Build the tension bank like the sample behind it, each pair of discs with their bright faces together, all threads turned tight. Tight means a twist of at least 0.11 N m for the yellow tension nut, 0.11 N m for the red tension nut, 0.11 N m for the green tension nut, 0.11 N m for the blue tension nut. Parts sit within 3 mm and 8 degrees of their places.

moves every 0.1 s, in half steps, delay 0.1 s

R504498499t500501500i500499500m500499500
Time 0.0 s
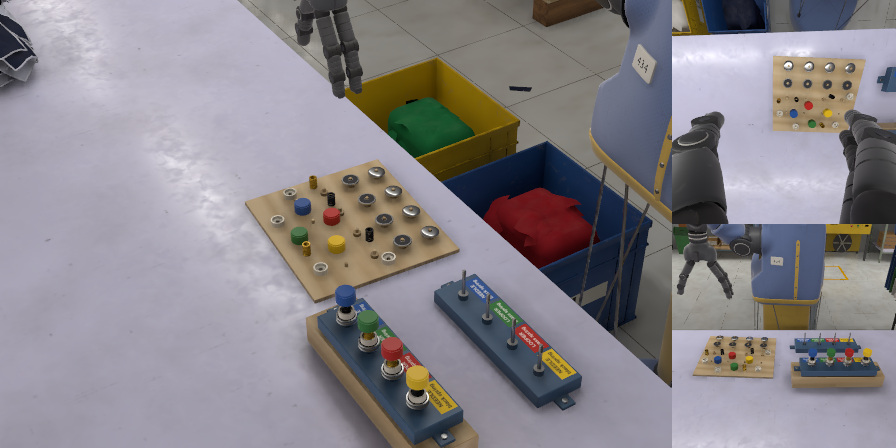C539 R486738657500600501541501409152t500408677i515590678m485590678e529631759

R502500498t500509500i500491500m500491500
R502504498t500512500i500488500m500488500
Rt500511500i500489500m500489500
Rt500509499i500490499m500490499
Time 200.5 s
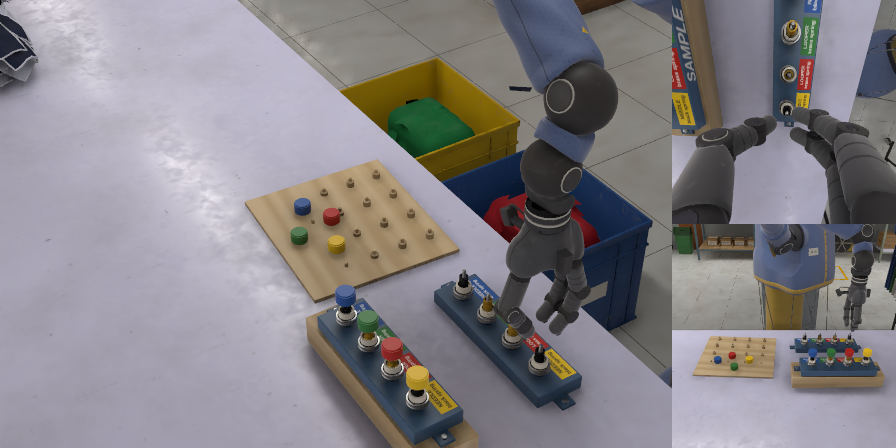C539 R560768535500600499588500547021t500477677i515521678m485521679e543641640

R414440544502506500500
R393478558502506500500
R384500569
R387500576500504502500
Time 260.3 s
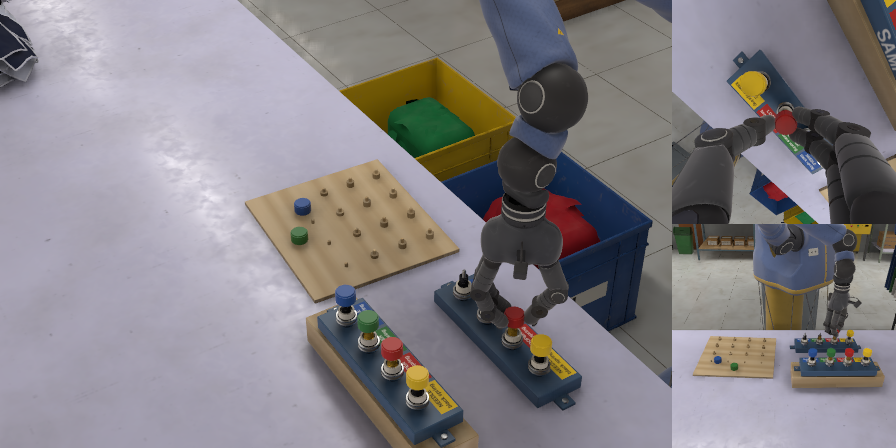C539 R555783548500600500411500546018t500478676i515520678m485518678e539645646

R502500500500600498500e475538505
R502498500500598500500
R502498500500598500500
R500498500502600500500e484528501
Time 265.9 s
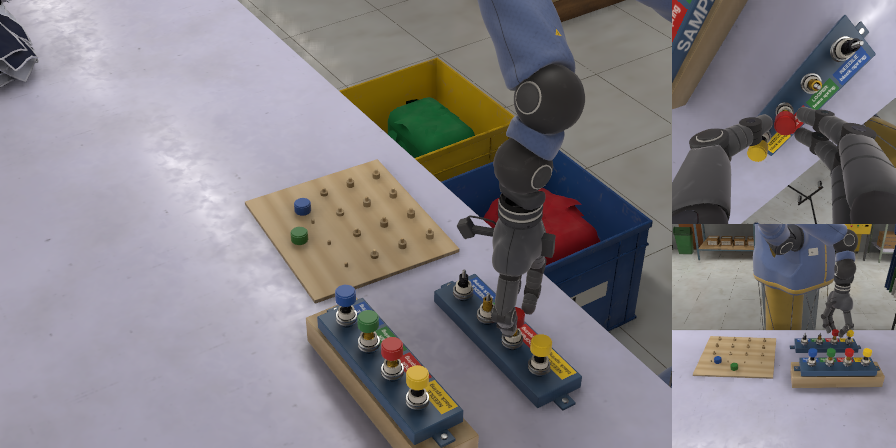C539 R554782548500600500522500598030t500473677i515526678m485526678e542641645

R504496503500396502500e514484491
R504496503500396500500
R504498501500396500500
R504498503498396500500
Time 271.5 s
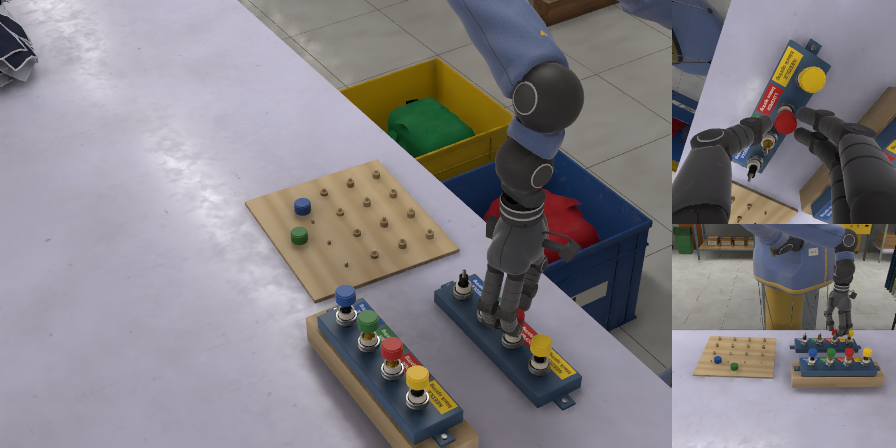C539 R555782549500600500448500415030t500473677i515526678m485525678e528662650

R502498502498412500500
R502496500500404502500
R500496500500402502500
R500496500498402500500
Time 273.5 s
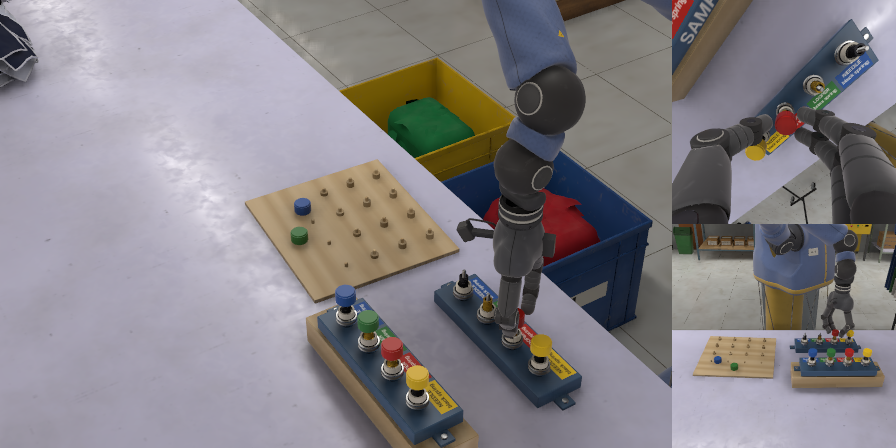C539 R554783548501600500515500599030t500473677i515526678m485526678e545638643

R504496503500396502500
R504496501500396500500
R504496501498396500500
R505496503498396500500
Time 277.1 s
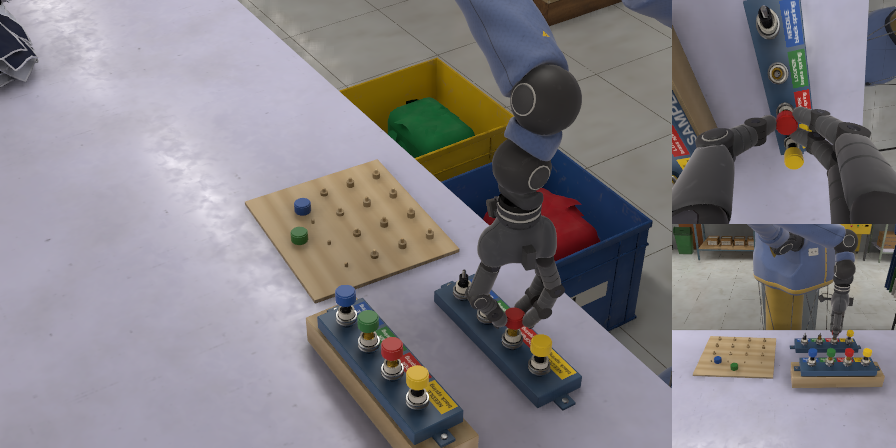C539 R553783548500600500600500509018t500480676i515521678m485520677e531657650

R503496505502600500500
R503496505502600500500
R505496503500598500500e489522504
R505496503500598500500
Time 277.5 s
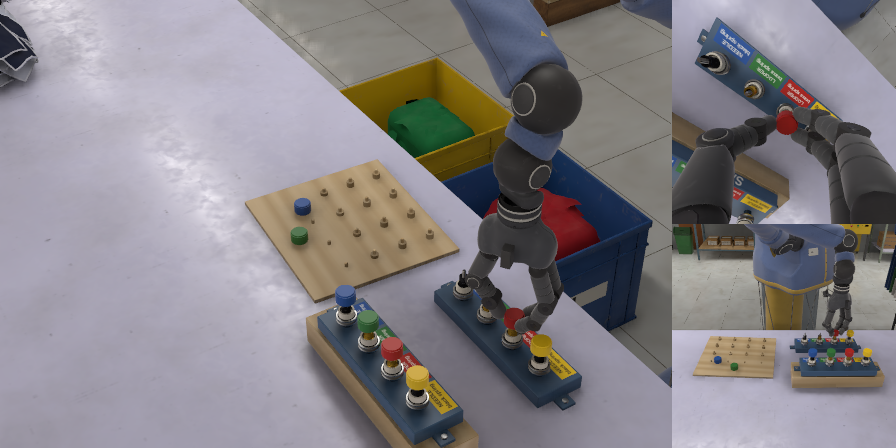C539 R554783549500600500575500434018t500480676i515521678m485520677e529661650

R505496503500600498500
R506496501500600498500e489520502
R506496501500600500500
R504496501500598500500e492518500
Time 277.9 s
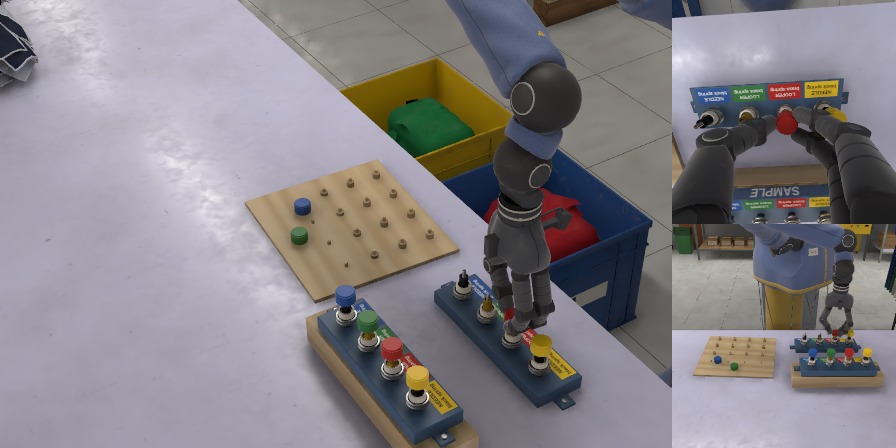C539 R554783549500600500512500401018t500480676i515521678m485520677e527664651

R504496501500598500500
R504496499500592500500t500507498i500494498m500495499
R504496499500572500500t500502500i500498500m500499500e505490497
R502496500500546500500t500499500i500501500m500501500
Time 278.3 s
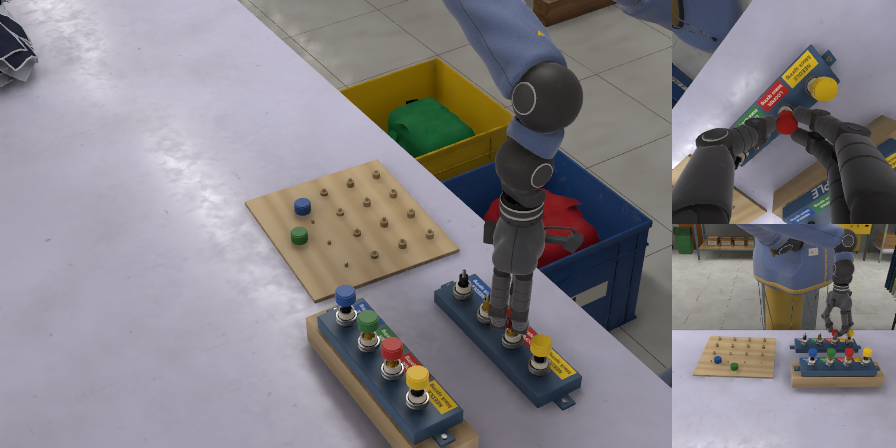C539 R555783549500600500456500410019t500479677i515521678m485520678e527664651

R502496500500522500500t500498499i500503500m500503500
Rt500497499i500504500m500504500
Rt500497500i500504500m500504500
Rt500498500m500502500
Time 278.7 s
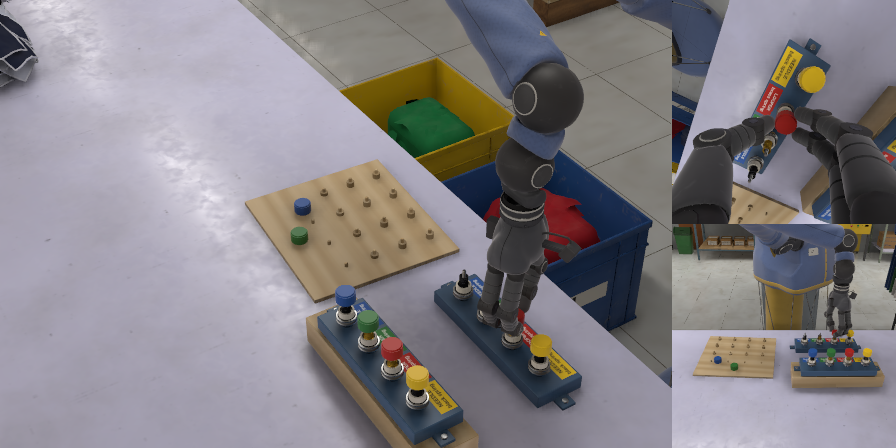C539 R554783549500600500443500418025t500476676i515524678m485523678e527663651

R504496501500490500500t500498500m500501500
R504496503500460500500m500501500
R502496502500430500500e511480496
R502498502500412500500t500499500
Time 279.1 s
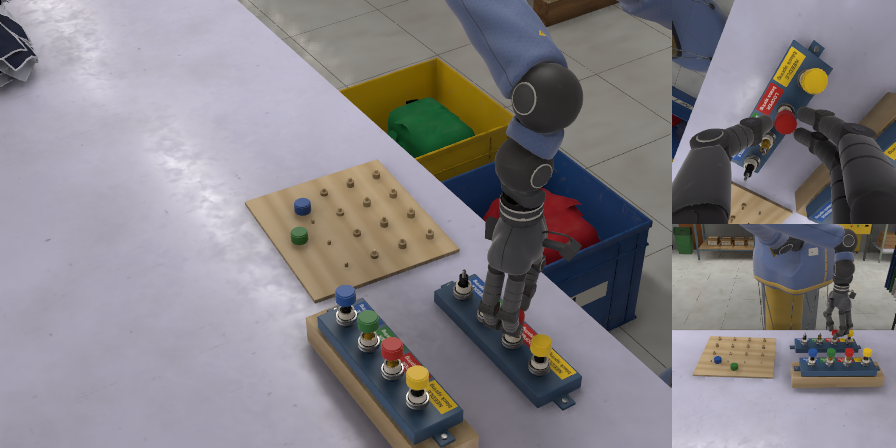C539 R554783549500600500459500409029t500474676i515526679m485525678e529661650

R502496500500404502500m500501500
R500496500498402502500
R500496500498402500500
R500496500500400500500
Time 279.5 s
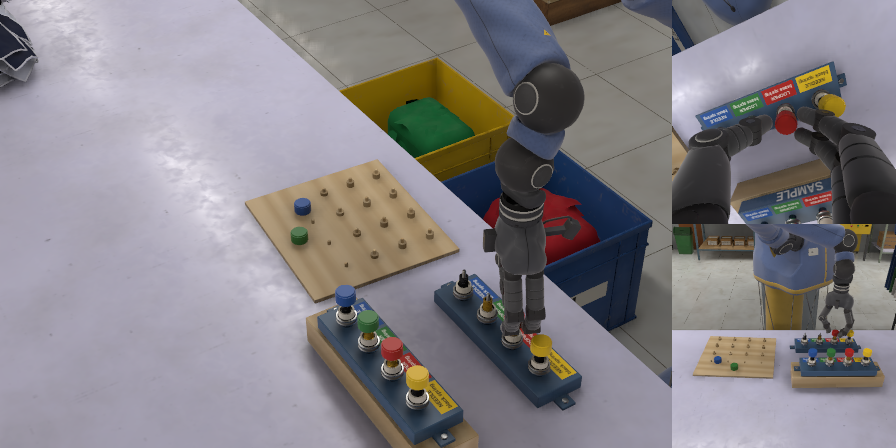C539 R554783549500600500527500404031t500473676i515526679m485526678e531656650

R502496500500400502500
R502498498500400500500
R502498500500402500500e507490495
R502496500498402500500
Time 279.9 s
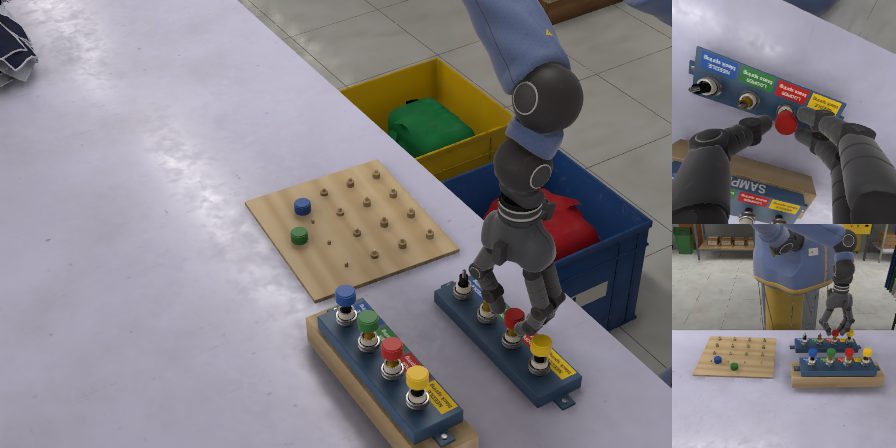C539 R554783549500600501584500446031t500473676i515526679m485526678e534652648

R502496500498402500500
R502496498498402502500
R504496499500400502500
R504496499500400502500e510486490
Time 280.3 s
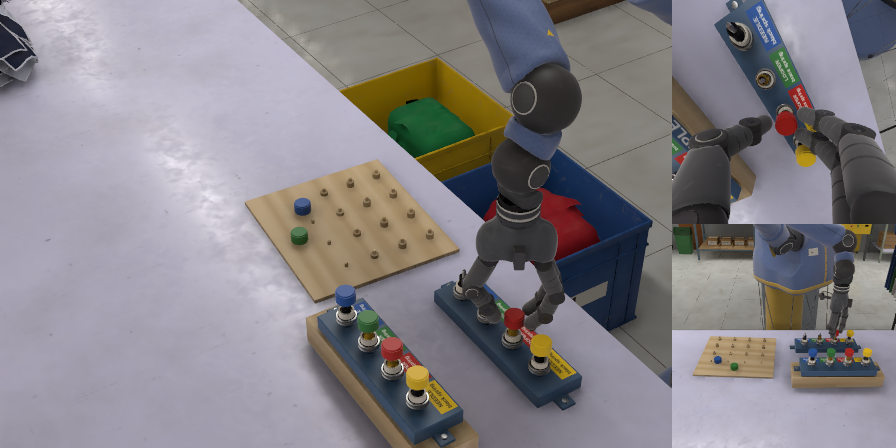C539 R554783548500600500597500523031t500473676i515526679m485526678e537647647

R504496499500400500500
R502498500498402500500
R504496501498400500500
R506496501500398500500
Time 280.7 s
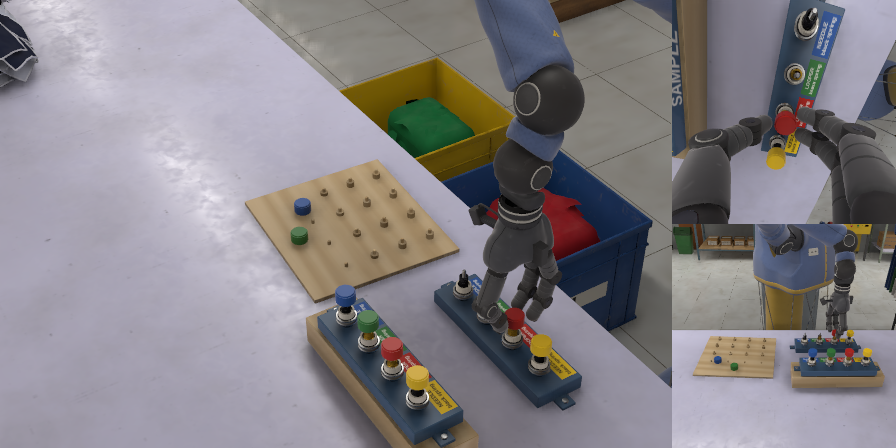C539 R554783548500600500558500582031t500473676i515526679m485526678e540643646

R506496499500396502500
R504496499498396502500
R504496503498398500500e511486494
R504496503498398500500
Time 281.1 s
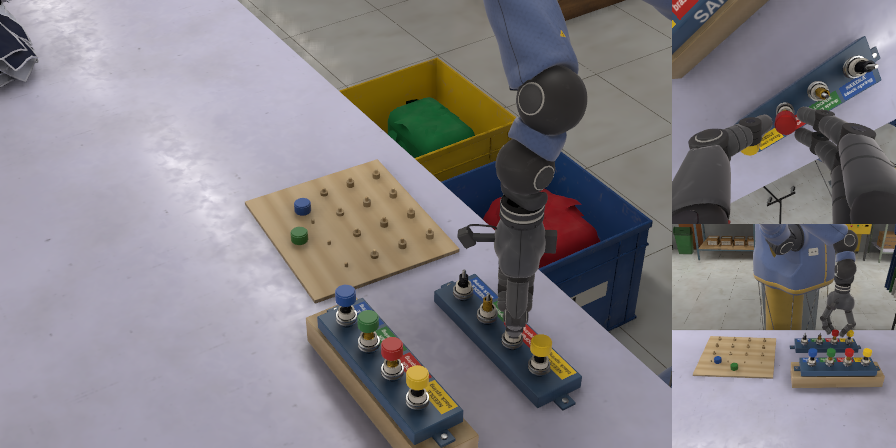C539 R554783548500600500495500600031t500473676i515526679m485526678e545638643

R504498503500396500500
R506496501500396500500
R506496501498396500500
R504496503498396500500
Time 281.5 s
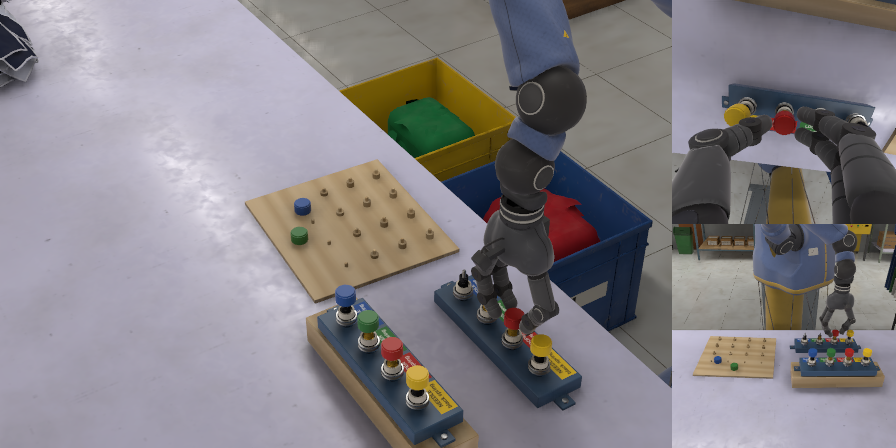C539 R555783548500600500428500570031t500473676i515526679m485526678e550632641

R503498505498396502500e518484489
R504496503498396502500
R502496502500404500500t500504500i500494499m500496500e510492492
R502496502500428500500e485516503
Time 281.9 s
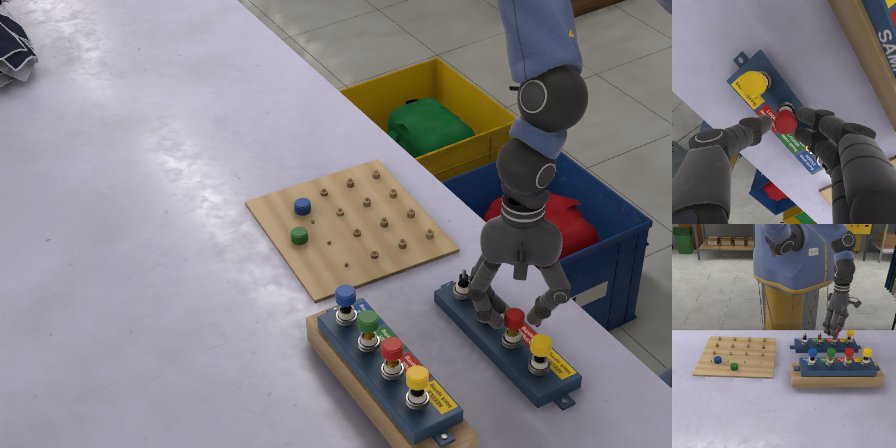C539 R555783548500600500400500502031t500473676i515526679m485526678e554628639

R502498502500452500500t500504500m500496500e464534515
R502498502500478500500t500504500i500495500m500496500
R502496500500494500500t500499500i500501500m500496500
R504496501i500501500m500496500
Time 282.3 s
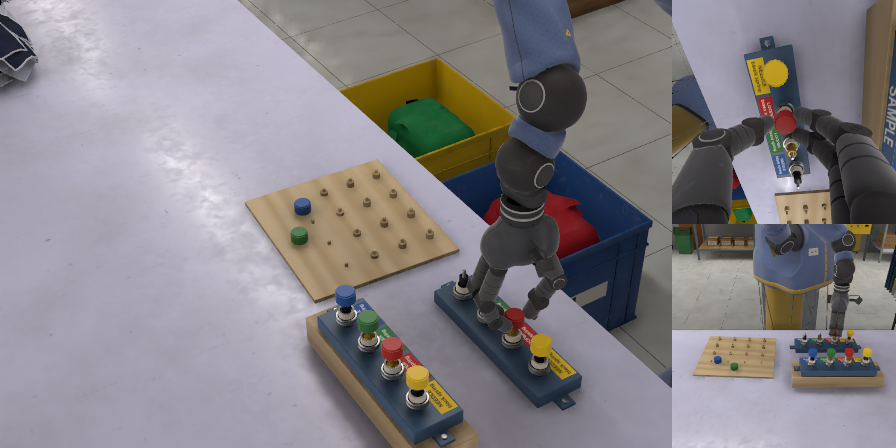C539 R555783549500600500404500472022t500476677i515521678m485521678e550632641

Rm500499500
R504498501500510500500t500505499i500496499m500498499
R504498501500538500500t500508498i500493498m500495498e472530509
R502498500500566500500t500506499i500494499m500496499
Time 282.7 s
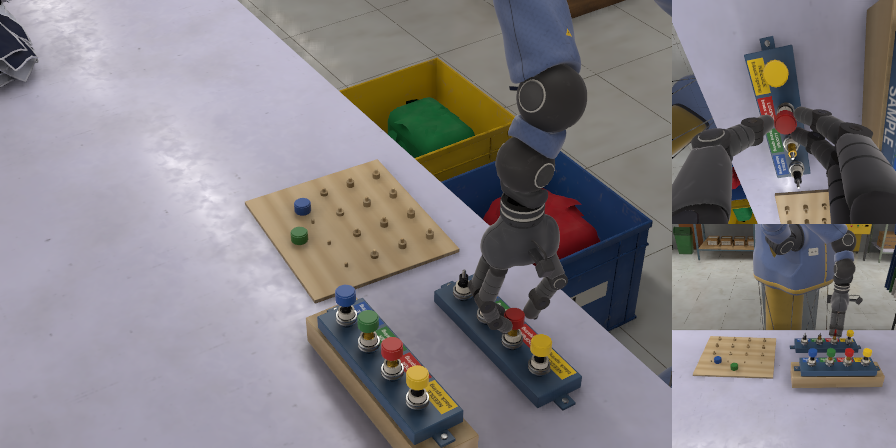C539 R555783549500600500402500478022t500477676i515521678m485521678e548633642

R502498500500586500500t500506498m500495498e469536510
R502496498502596500500t500508497i500494498m500495498
R502496498502598500500t500509497i500493498m500494498
R502496498500598500500t500511496i500492497m500494498e476530506
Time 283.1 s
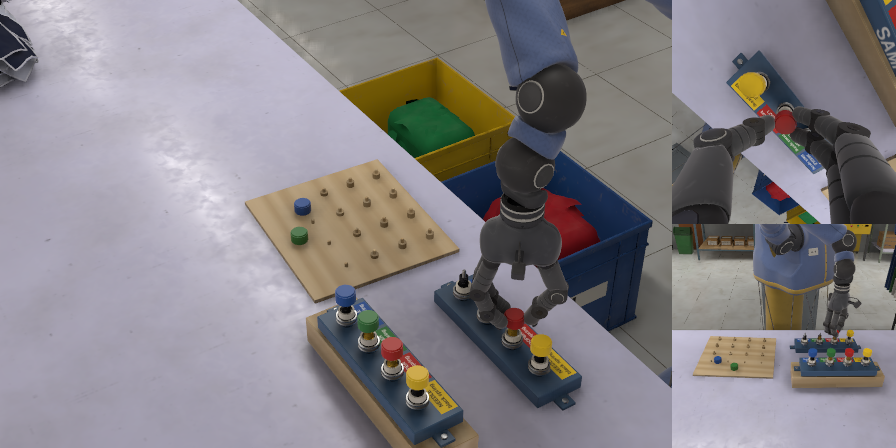C539 R555783548501600500408500540020t500478676i515520678m485519677e544639644

R502496500500600500500t500511496m500493498
R500496500500600500500
R500496500502598500500e479528502
R500496500502598500500
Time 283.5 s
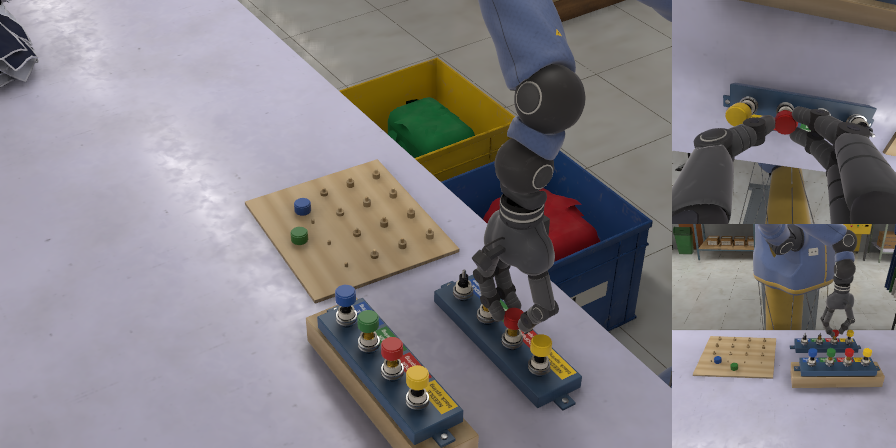C539 R555783548501600500457501590019t500478676i515520678m485519678e539644646

R500498500502600500500
R500496502502600500500
R500496502502598500500e483528505
R500496502500598500500
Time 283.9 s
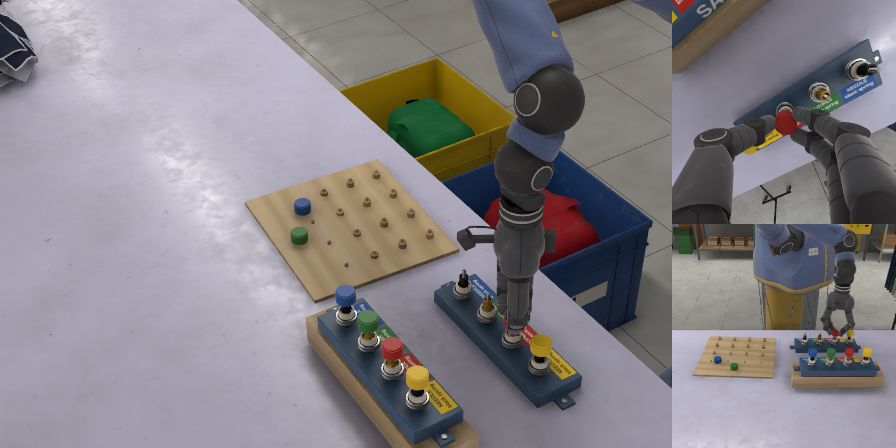C539 R554783548501600500527500596019t500478676i515520678m485519678e536649647

R500496502500600500500
R501496504502600500500
R501498504502598500500e484524501
R501496504502598500500
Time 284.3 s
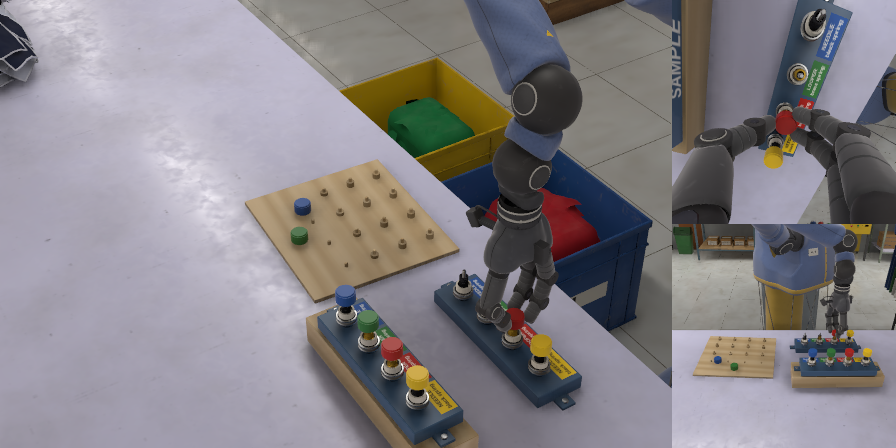C539 R554783548501600500584500554019t500478676i515520678m485519678e533653648

R501496504502600500500
R501498504502600500500e487524504
R503496505502600500500
R503496505500598500500
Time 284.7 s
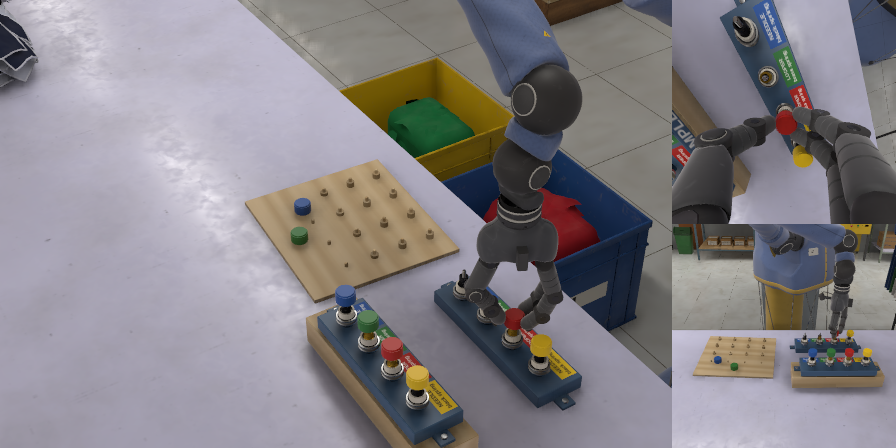C539 R554783548500600500597500476019t500479676i515520678m485520678e531657649

R503496505500598500500e487524504
R503496505502598500500
R504496503502600500500
R505496503500600500500e489522502
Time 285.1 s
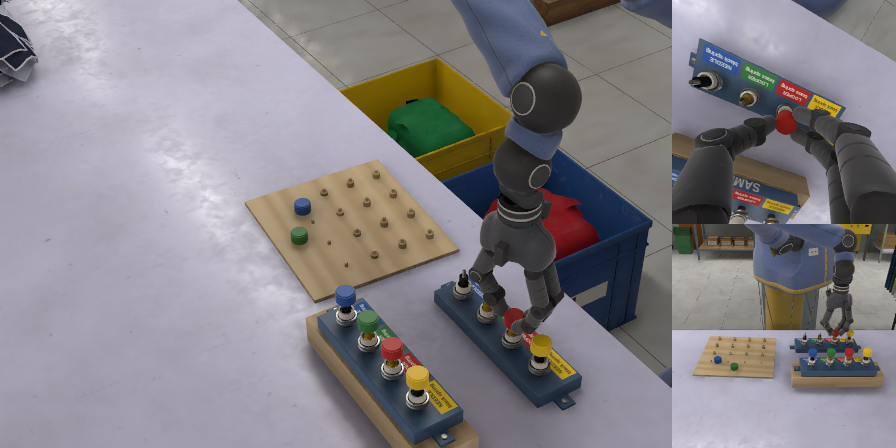C539 R554783549500600500565500424019t500479676i515521678m485520678e529660650

R505496503500600500500i500490497m500492497
R504496503500598500500
R504496501500598500500e489522502
R504496501500598500500
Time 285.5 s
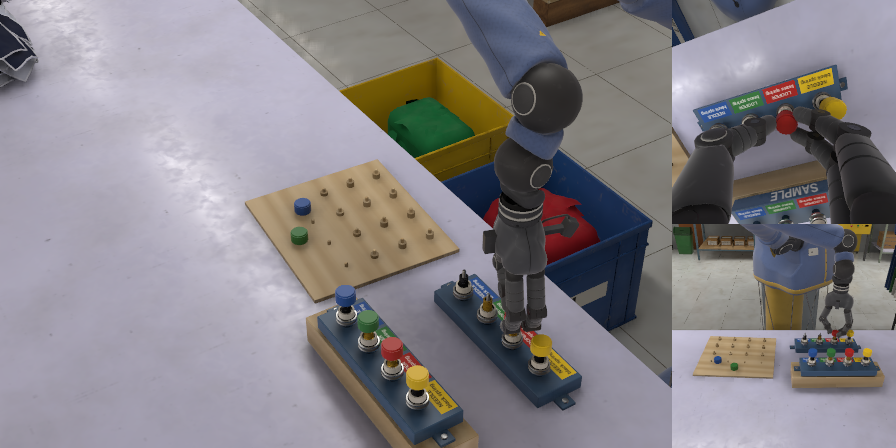C539 R554783549500600500499500400019t500479676i515521678m485519678e527663651

R504498501500588498500t500505499i500495499m500496499e498504498
R504496501500564500500t500501500i500501500m500500501e509482496
R504496501500538500500t500499500i500502500m500502500
R502498500500516500500t500498500i500503500m500503500
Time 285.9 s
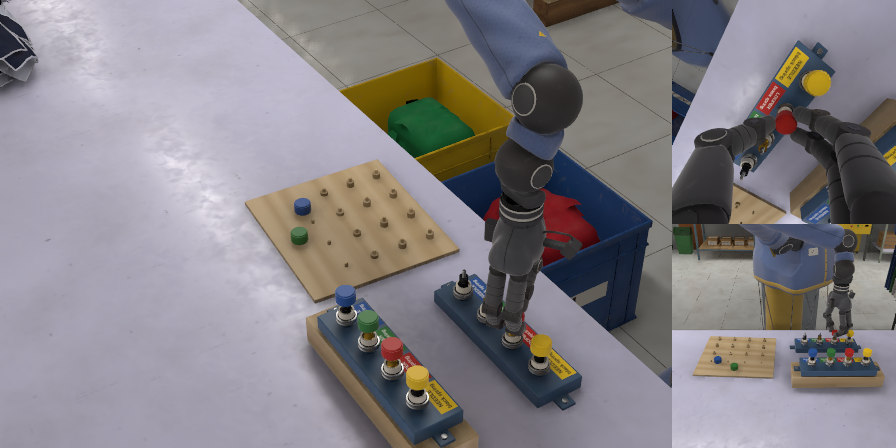C539 R555783549500600500446500416021t500478677i515521678m485520678e528662650

R502498500t500496499i500504499m500504499
R502496500500500500500i500503500
R504496501
R504496503500482500500t500499500m500502500
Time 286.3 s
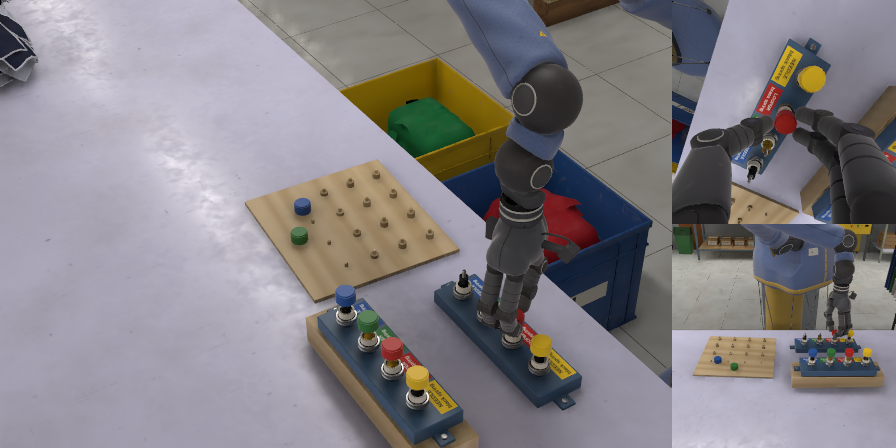C539 R554783549500600500443500418028t500474676i515525678m485524677e528662650

R504496503500450500500t500499501
R502496502500422502500e513476494
R500498500500408502500
R500496500498402500500
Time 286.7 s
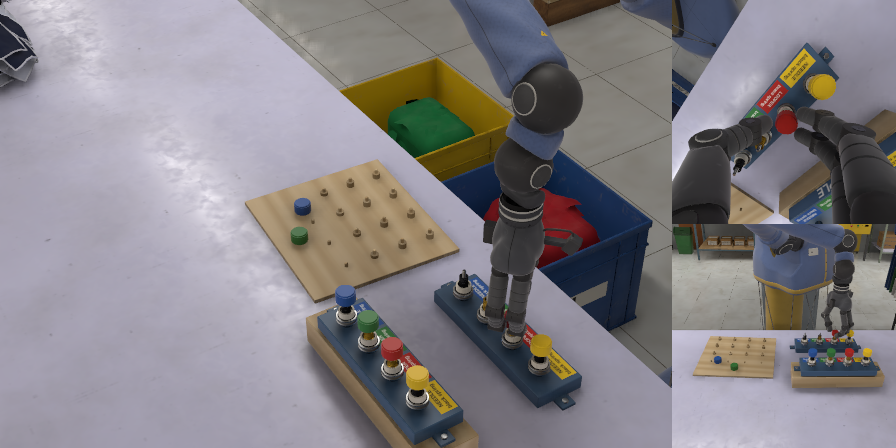C539 R554783549500600500479500402030t500473676i515526678m485525678e531657649

R502496500498402500500m500501500
R500496502500402500500
R502498500500402500500
R502498498500400500500
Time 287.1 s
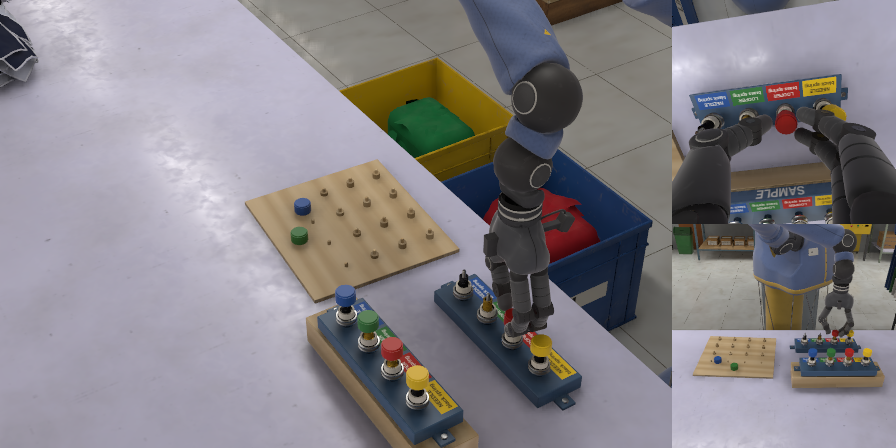C539 R554783549500600500548500412030t500473677i515526678m485526678e533653649

R502496498498400502500
R502494500498402502500e509488496
R502496500498402500500
R502498498500400500500
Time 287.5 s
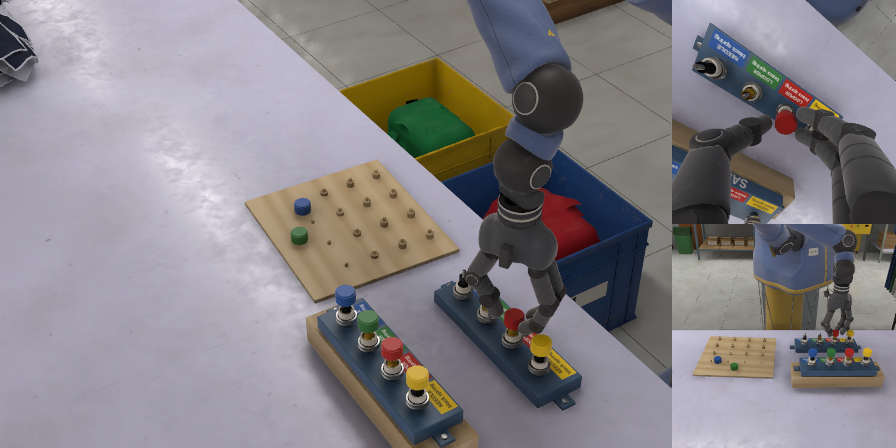C539 R554783549500600500597500475031t500473677i515526678m485526678e536649648

R502496498500400502500
R504496499500402502500
R504496501498402500500e509488494
R504498501498402500500
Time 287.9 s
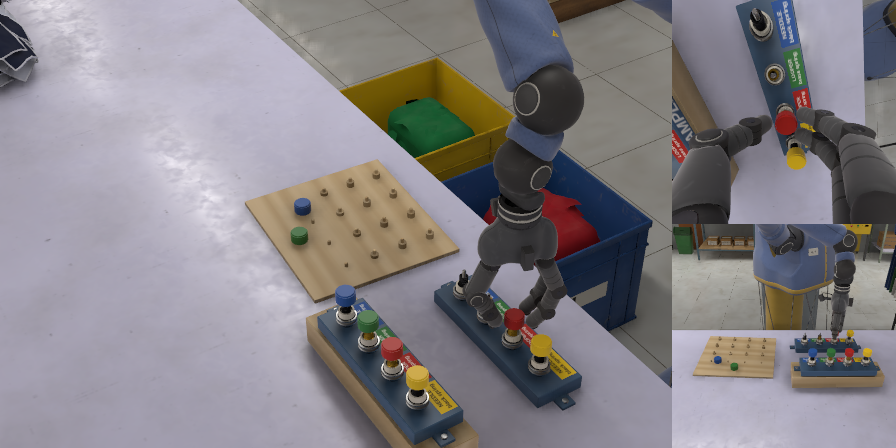C539 R554783548500600500593500537031t500473677i515526678m485526678e540644646

R502498500498400500500
R504496499500398502500
R506494499500396502500
R506496501500396500500e514486491
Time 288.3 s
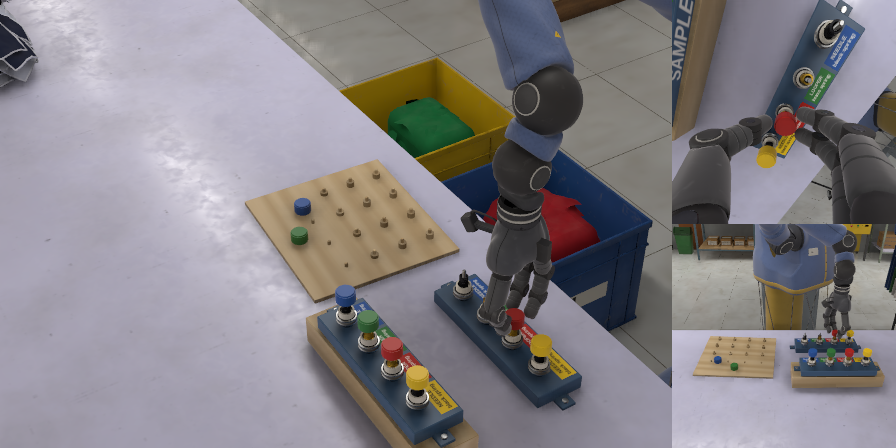C539 R554783548500600500536500593031t500473677i515526678m485526678e544638643

R504498501498398500500
R504498503498398500500
R506496501498396500500
R506496501500396500500
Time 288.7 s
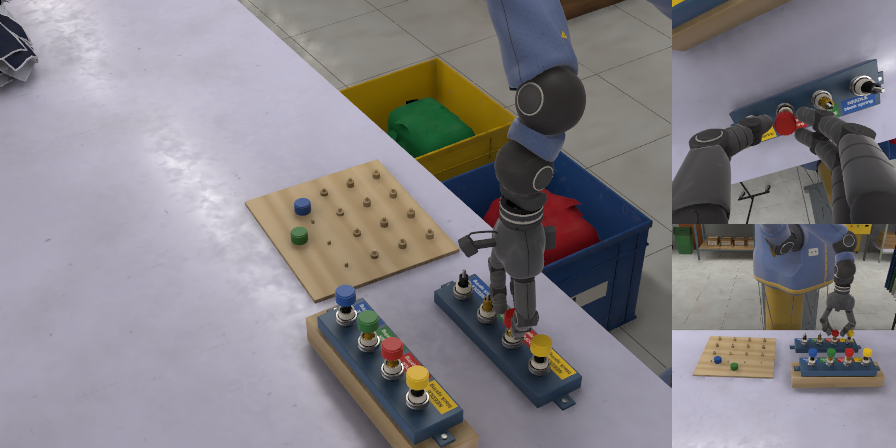C539 R555783548500600500462500593030t500473677i515526678m485526678e548634642

R504496503500396502500
R504496503498396502500
R504496503498396500500
R502496502498398500500
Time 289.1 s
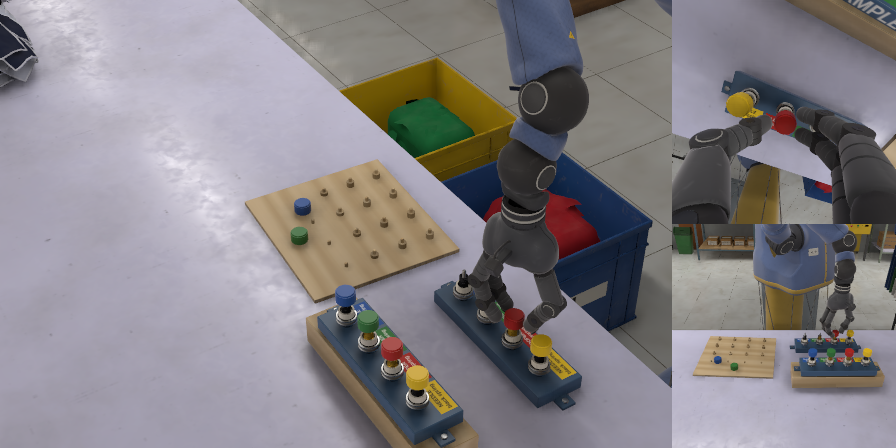C539 R555783548500600500409500541030t500473677i515526678m485526678e554629639

R501496504500398500500
R504496503500410500500t500505500i500495500m500496500e504496493
R504496501500434500500e471524511
R502498502500460500500t500505500i500495500e462534517
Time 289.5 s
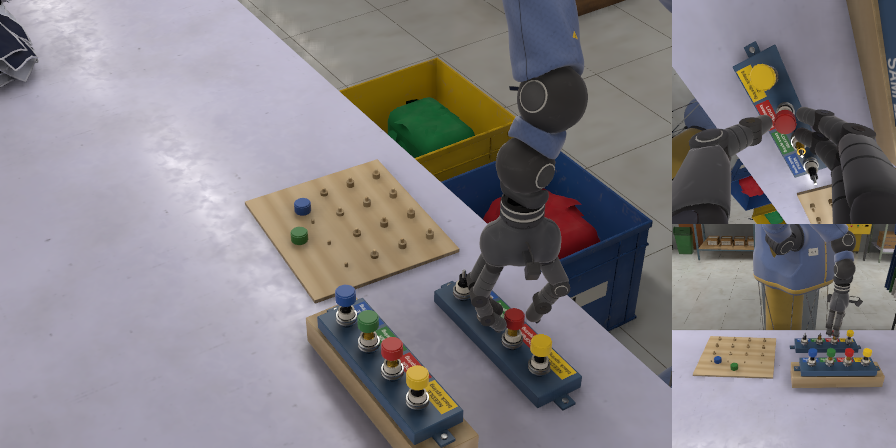C539 R555783548500600500401500484027t500475677i515524678m485525678e555627639

Rt500505500i500495500m500496500
Rt500500499i500499500m500496501
hold
Rt500502499i500498499m500501500
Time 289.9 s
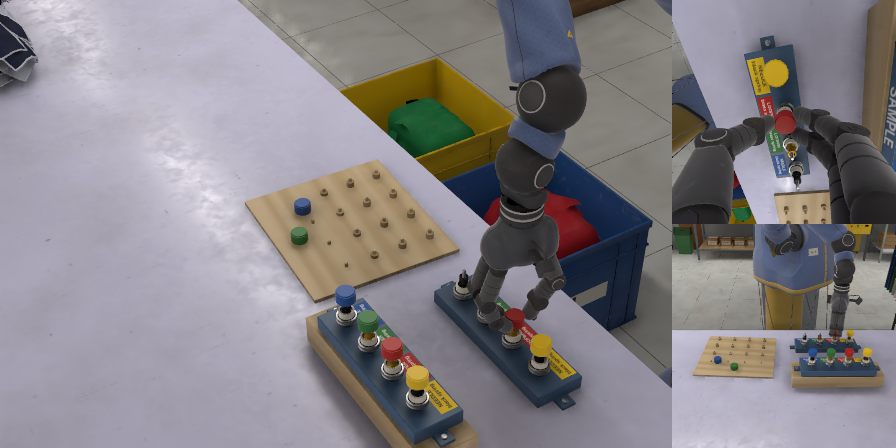C539 R555783549500600500404500473022t500477677i515521679m485521678e553629640

R502498500500516500500t500509498i500492498m500496498
R504498501500546500500t500514496i500488496m500491496e469530512
R504498501500574500500t500515495i500488496m500490496e447552522
R502498500500590500500t500515494i500487495m500489496
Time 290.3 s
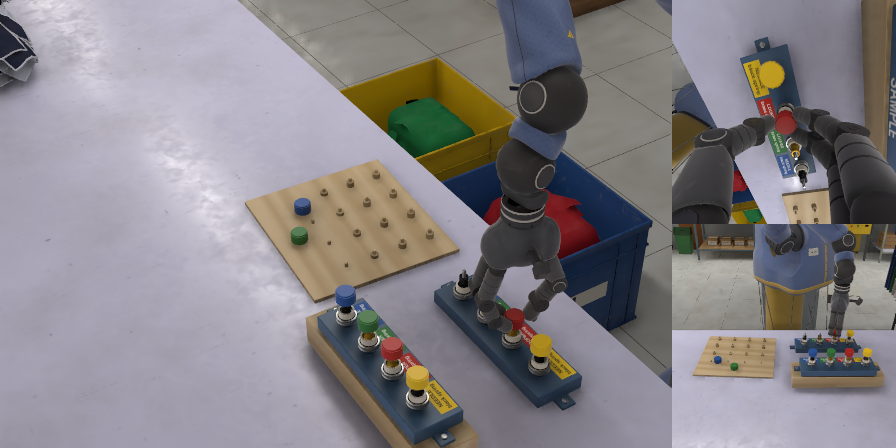C539 R555783549500600500400500494019t500479676i515520678m485520678e548634642

R500496500500598500500t500517494i500485495m500488496e467538510
R502496498502600500500t500519492i500484494m500487495
R502496498502600500500
R500496500502598502500e479528504
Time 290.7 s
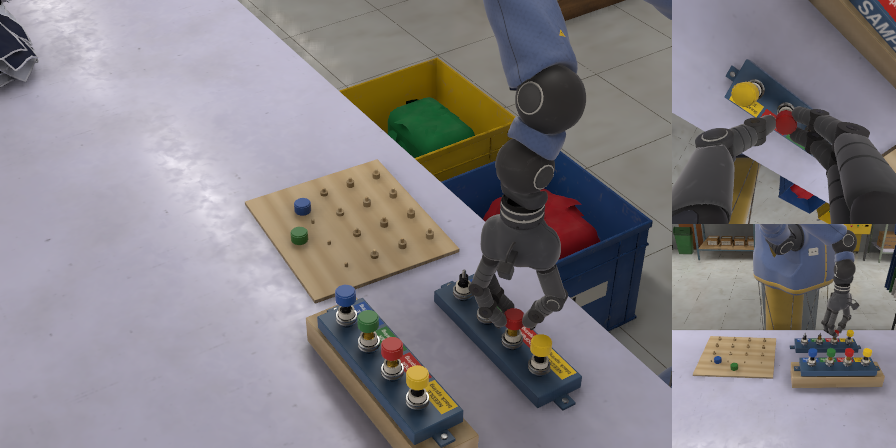C539 R555783548501600500420500560018t500479676i515519678m485519677e543640644

R500496500500598502500
R500496502500598500500
R500496502502598500500
R500496502502598500500
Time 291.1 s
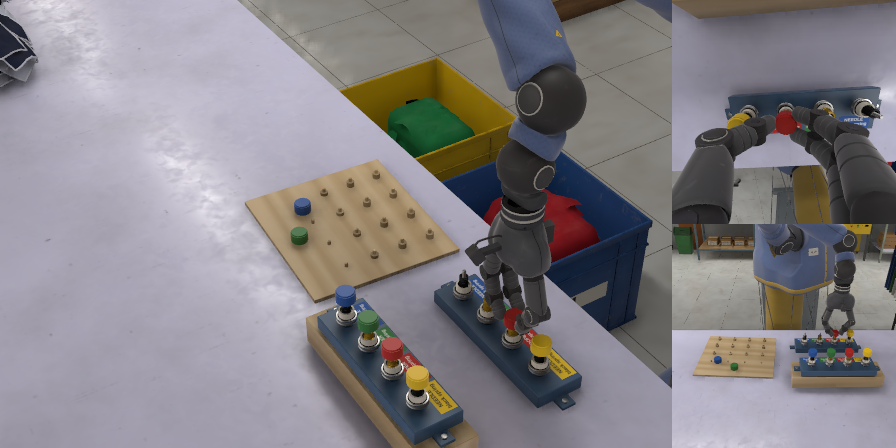C539 R555783548500600499479501598018t500479676i515519678m485519677e539645646

R500496502502594500500e492510498
R500496502500592500500
R500496502502596500500
R499496504502598500500
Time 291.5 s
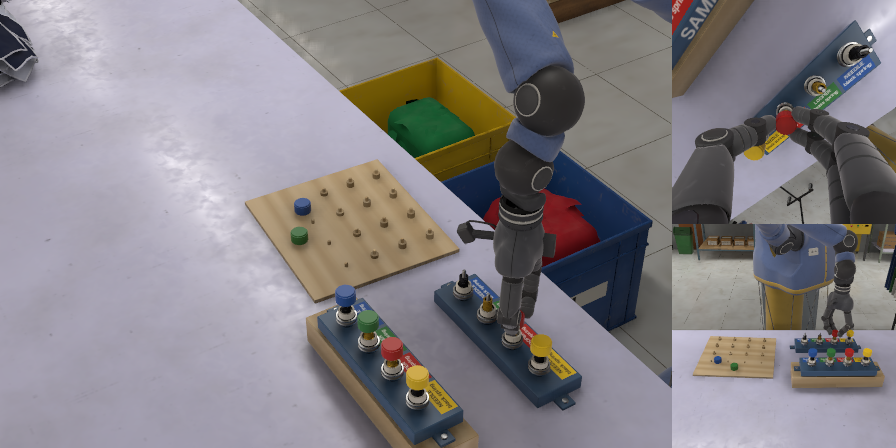C539 R554783548500600500546500589017t500479676i515519678m485519677e537648647

R501496504502598500500
R501496504500598500500e482528507
R501496504500598500500
R501496504502600500500
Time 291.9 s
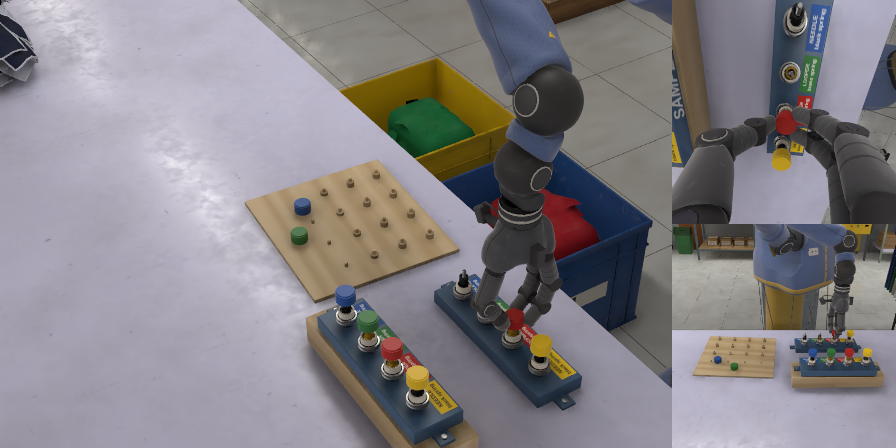C539 R554783548500600500593500537017t500479676i515519678m485519677e534652648

R503496505502600498500
R503496505500600498500e485528505
R503496505500598500500
R503496505502598500500
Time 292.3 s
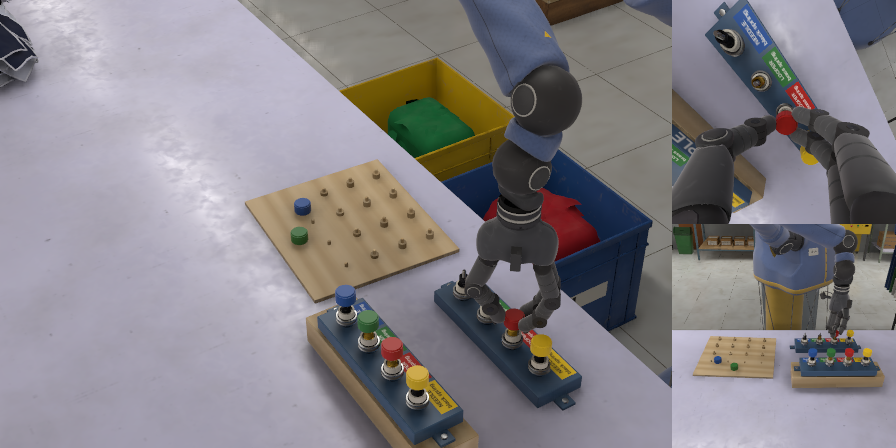C539 R554783549500600500594500466017t500480676i515519678m485519677e532656650

R505496503502600500500e487524502
R505496503500600500500
R504496503500600500500t500514495i500487495m500489496
R504496503500600500500
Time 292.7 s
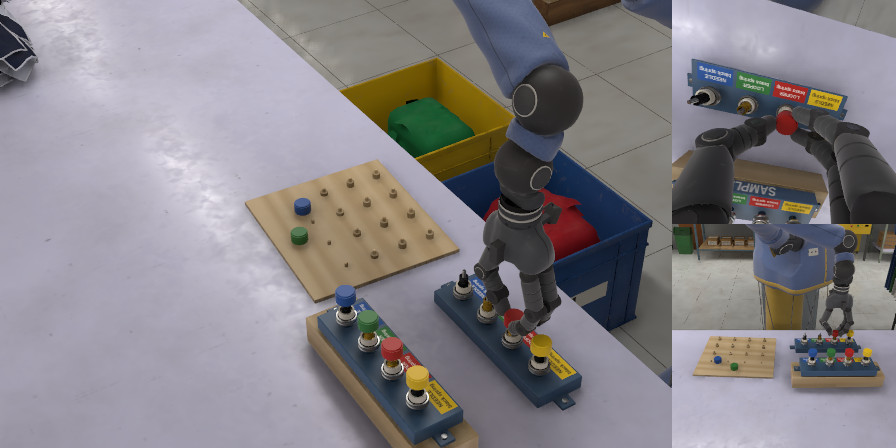C539 R554783549500600500549500413017t500480676i515519678m485520677e530659650

R504496501500600500500t500517493i500485494m500486495e487522504
R504494501500600500500t500518493m500485495
R502494500500600500500m500484494
R500494500500586500500i500487495
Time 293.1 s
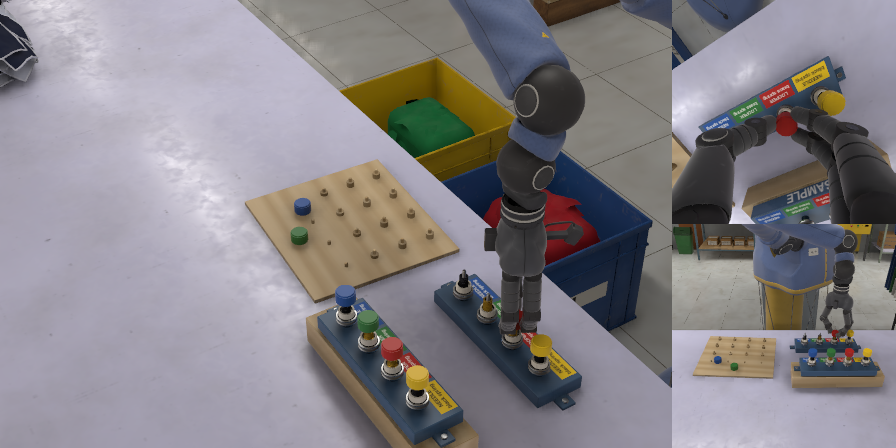C539 R555784549500600500471500404017t500480676i515518678m485521677e528662650

R500494500500564500500e491518504
R500494502500540500500
hold
hold
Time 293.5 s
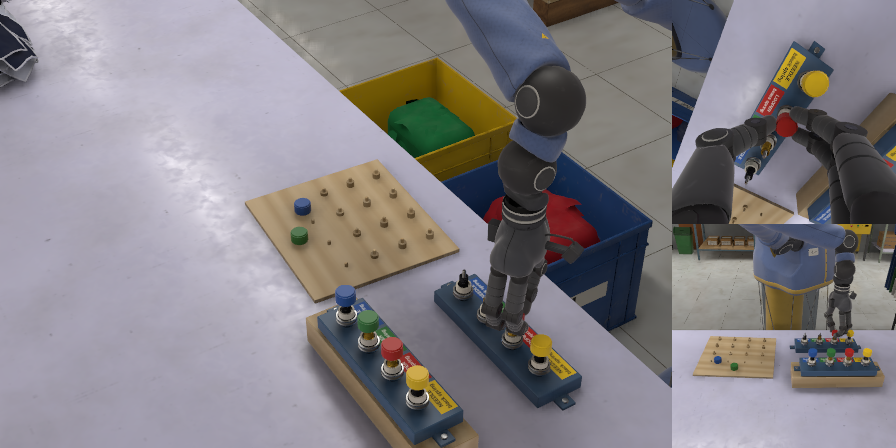C539 R555783549500600500444500417017t500480676i515516677m485521678e527664650

Rt500517493i500491496
Rt500508497i500496498m500492497
Rt500499500i500501500m500500501
Rt500498500i500502500m500501500
Rt500497500i500503500m500502500
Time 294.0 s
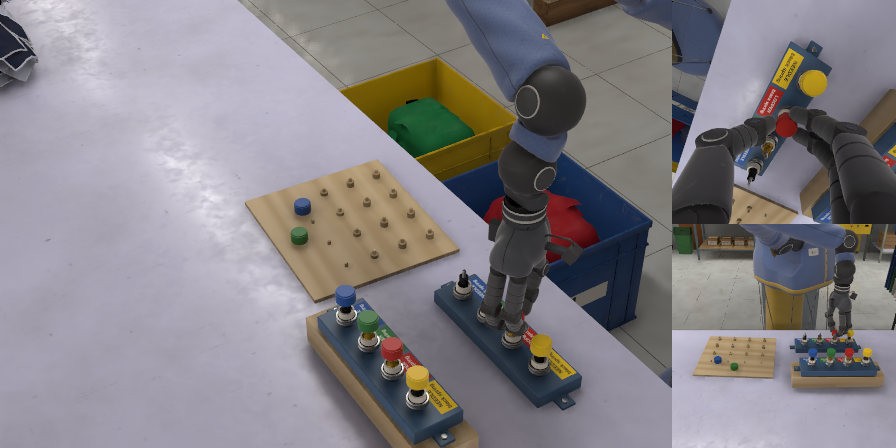C539 R555783549500600500443500418019t500478676i515516677m485523678e527664650

Rt500497500i500504500m500503500
Rt500495500i500509500m500505500
Ri500508500m500503500
Ri500507500m500501500
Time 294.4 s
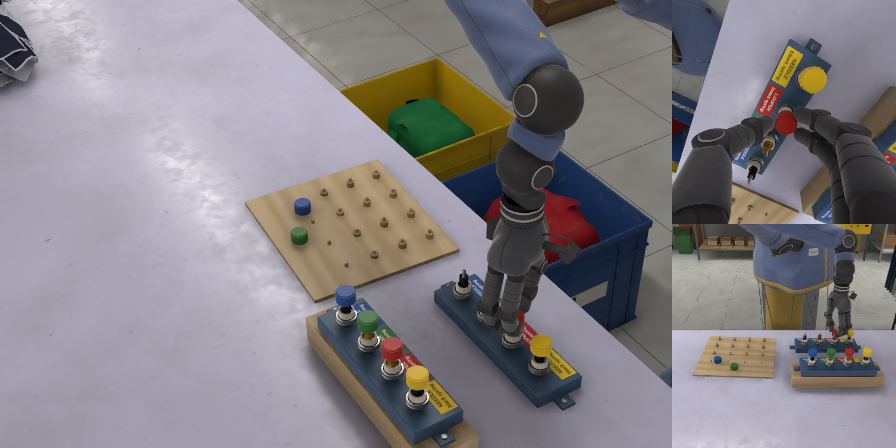C539 R554783549500600500443500418031t500473676i515525678m485527678e527664651

Ri500504500
Ri500500501
Ri500498500
hold
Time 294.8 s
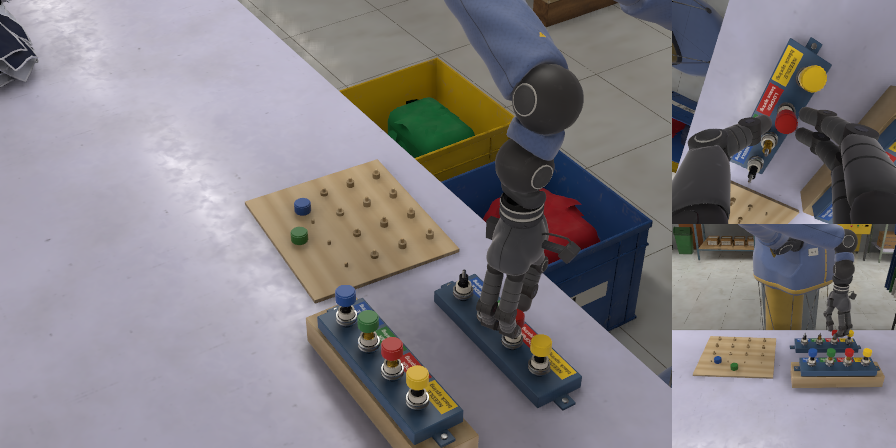C539 R555783549500600500443500418033t500472676i515527678m485527678e527664650

hold
R502466500e507482507
R500430500500502500500e524448513
R489394504500500500500e529438528
